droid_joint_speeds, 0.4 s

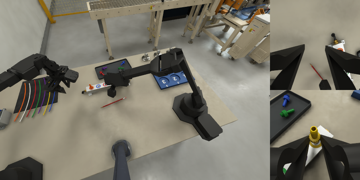R joints 59 35 83 -44 81 -58, 410 -162 55, 48 -53 -70, -74 -67 -1, 19. L joints 43 17 82 0 81 -78, 379 166 151, 0 -1 -100, 85 -52 0, 38. Camera -94 -29 657, 52 -23 -82, -40 -92 0

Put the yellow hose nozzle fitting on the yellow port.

[0.00, 0.01, 0.02, 0.00, -0.03, 0.03, 0.78, 0.00, 0.00, 0.00, 0.00, 0.00, 0.00, 0.43]
